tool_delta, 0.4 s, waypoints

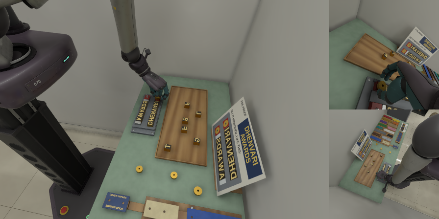R -23 558 612, 1 100 0, 93 -1 -37, 31, tips 15 24 124, 24 69 125, 6 70 125, -10 40 62, -22 40 55. Base. Camera 610, 1 73 68, 100 -1 0

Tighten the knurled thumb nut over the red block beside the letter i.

R499497500501501395499t499500500i500500500m500500500r500500503l501499503 B500500500
